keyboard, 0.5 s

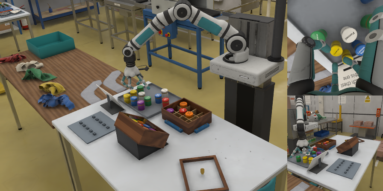R -160 958 1900, 1 100 0, -80 0 -60, 46, tips 0 -31 132, 112 -36 129, 18 25 133, -19 25 133, -113 -37 129. Base. Camera 1044, -5 48 88, 99 10 0

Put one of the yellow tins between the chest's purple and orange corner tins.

> a1 w1
